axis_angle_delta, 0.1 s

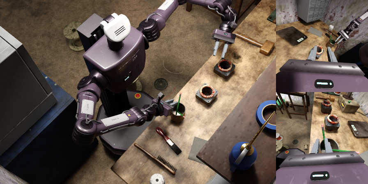R 381 46 115, 13 81 -57, 98 0 22, 17. L 433 354 253, 34 -84 -42, -83 -48 28, 34. Camera 855 -576 1698, -37 30 -88, 75 66 -9

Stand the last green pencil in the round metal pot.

right position: 0.0 0.0 0.0; rotation: 0.10 0.96 -0.26 0.1
left position: 0.0 0.0 0.0
